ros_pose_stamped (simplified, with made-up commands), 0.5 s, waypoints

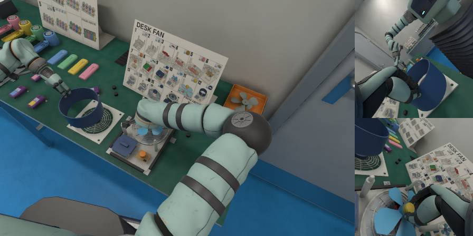R 521 -118 83, -1 0 -100, 96 27 -1, 18, tips 12 24 104, 17 56 105, 3 53 105. L 541 226 112, -8 -27 -96, 27 92 -28, 0, tips 12 -33 104, 18 -41 105, 4 -43 105. Base. Camera 127 -276 738, 54 7 -84, 19 -98 4
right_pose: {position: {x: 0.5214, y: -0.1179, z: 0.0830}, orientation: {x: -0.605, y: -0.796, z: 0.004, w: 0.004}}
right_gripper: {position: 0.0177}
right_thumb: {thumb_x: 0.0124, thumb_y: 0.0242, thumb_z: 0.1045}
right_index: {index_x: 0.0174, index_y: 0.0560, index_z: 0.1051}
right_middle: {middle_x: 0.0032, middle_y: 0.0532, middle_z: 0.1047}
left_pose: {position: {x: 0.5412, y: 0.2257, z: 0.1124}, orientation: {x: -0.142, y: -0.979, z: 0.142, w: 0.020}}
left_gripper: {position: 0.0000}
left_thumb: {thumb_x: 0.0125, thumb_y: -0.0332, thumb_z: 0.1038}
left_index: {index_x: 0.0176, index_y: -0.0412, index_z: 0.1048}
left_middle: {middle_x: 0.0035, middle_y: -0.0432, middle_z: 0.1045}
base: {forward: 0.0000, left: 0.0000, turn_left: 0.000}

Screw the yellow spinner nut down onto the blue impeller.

right_pose: {position: {x: 0.5223, y: -0.1167, z: 0.0844}, orientation: {x: -0.929, y: -0.370, z: -0.001, w: 0.001}}
right_gripper: {position: 0.0027}
right_thumb: {thumb_x: 0.0143, thumb_y: 0.0402, thumb_z: 0.0995}
right_index: {index_x: 0.0168, index_y: 0.0461, index_z: 0.1022}
right_middle: {middle_x: 0.0032, middle_y: 0.0489, middle_z: 0.1032}
left_pose: {position: {x: 0.5412, y: 0.2264, z: 0.1125}, orientation: {x: -0.142, y: -0.979, z: 0.144, w: 0.020}}
left_thumb: {thumb_x: 0.0191, thumb_y: -0.0702, thumb_z: 0.0798}
left_index: {index_x: 0.0137, index_y: -0.0082, index_z: 0.0789}
left_middle: {middle_x: 0.0050, middle_y: -0.0267, middle_z: 0.0931}
base: {forward: 0.0001, left: 0.0000, turn_left: 0.000}
